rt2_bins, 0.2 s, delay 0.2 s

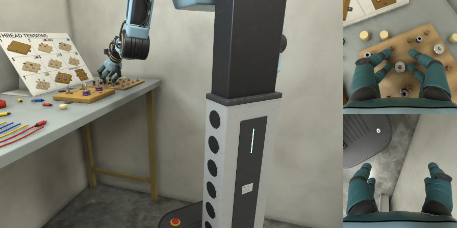R 134 -260 528, 22 -1 -98, 88 -42 20, 112, tips 19 -66 131, 19 66 131, -19 66 131, -19 -66 131. L 574 294 877, 60 23 -77, 36 -93 0, 34, tips 19 25 131, 19 -25 131, -19 -25 131, -19 25 131. Base. Camera -653 503 1076, 86 -40 -31, -42 -91 -1

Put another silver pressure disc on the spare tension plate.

0 128 128 128 128 128 128 0 128 128 128 128 128 128 128 128 128 128 128 128 128 128 127 128 128 128 204 128 127 128 128 128 128 128 128 128 128 127 128 128 128 128
